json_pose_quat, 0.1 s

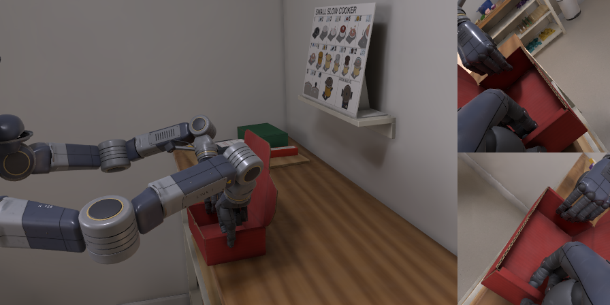R 608 -90 913, 0 -9 -100, -8 99 -9, 0, tips 16 35 122, 18 53 121, 7 44 69, -9 40 61, -21 40 55. L 592 123 910, 0 -6 -100, 0 100 -6, 4, tips 15 -35 124, 19 -54 125, 4 -53 125, -12 -52 121, -28 -52 109. Base. Camera 445 -1094 1421, 17 95 -28, 98 -19 -6
{"right": {"position": [0.608, -0.090, 0.913], "rotation": [0.000, -0.038, 0.998, -0.044], "gripper": 0.000, "thumb": [0.016, 0.035, 0.122], "index": [0.018, 0.053, 0.121], "middle": [0.007, 0.044, 0.069], "ring": [-0.009, 0.040, 0.061], "little": [-0.021, 0.040, 0.055]}, "left": {"position": [0.592, 0.123, 0.910], "rotation": [0.001, 0.001, 0.999, -0.032], "gripper": 0.004, "thumb": [0.015, -0.035, 0.124], "index": [0.019, -0.054, 0.125], "middle": [0.004, -0.053, 0.125], "ring": [-0.012, -0.052, 0.121], "little": [-0.028, -0.052, 0.109]}, "base": [0.000, 0.000, 0.000]}

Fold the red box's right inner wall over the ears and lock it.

{"right": {"position": [0.607, -0.089, 0.916], "rotation": [-0.001, -0.041, 0.999, -0.016], "thumb": [0.019, 0.059, 0.112], "index": [0.019, 0.041, 0.116], "middle": [0.007, 0.044, 0.066], "ring": [-0.010, 0.040, 0.059], "little": [-0.021, 0.040, 0.053]}, "left": {"position": [0.592, 0.119, 0.910], "rotation": [0.002, 0.002, 0.999, -0.035], "gripper": 0.000, "thumb": [0.018, -0.064, 0.112], "index": [0.020, -0.038, 0.118], "middle": [0.004, -0.048, 0.122], "ring": [-0.011, -0.050, 0.120], "little": [-0.028, -0.051, 0.108]}}
